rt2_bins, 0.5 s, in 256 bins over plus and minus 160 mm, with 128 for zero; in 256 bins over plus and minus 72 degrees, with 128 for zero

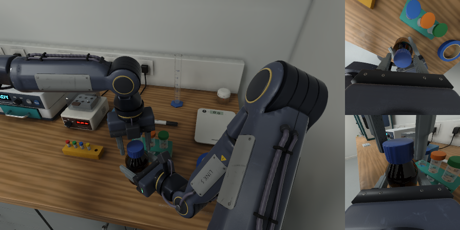R 410 26 84, 52 83 -21, 84 -54 0, 69. L 401 13 159, 0 0 -100, 42 -91 0, 61. Camera 23 -154 599, 77 13 -62, 17 -99 1

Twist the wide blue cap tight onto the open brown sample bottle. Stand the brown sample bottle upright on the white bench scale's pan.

0 128 128 128 128 128 128 118 128 128 128 128 128 129 235
